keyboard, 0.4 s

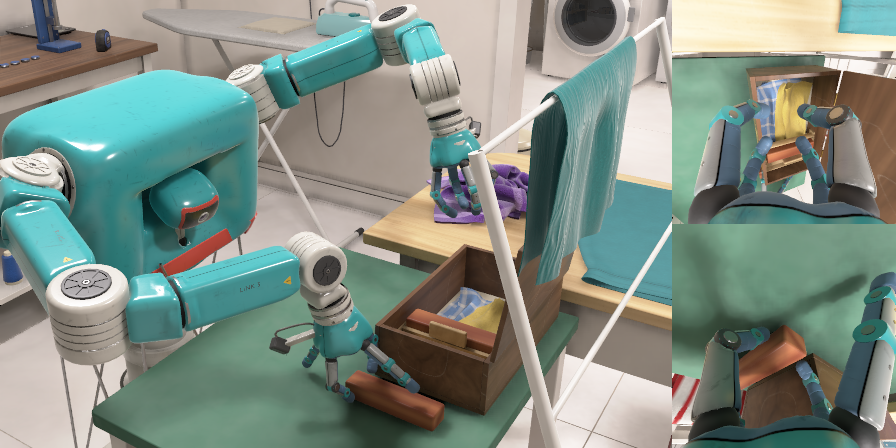R 26 711 942, 29 96 6, 55 -22 81, 46, tips 0 -30 123, 96 0 109, 0 30 123, -96 0 109. L 214 551 1200, 28 94 -20, 94 -24 23, 44, tips 0 29 123, 29 0 123, 0 -29 123, -29 0 123. Base. Camera 737, -1 44 90, 100 1 0

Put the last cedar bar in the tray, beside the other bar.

R> d1 f3 x8 thumb 0 5 0 middle 0 -8 0
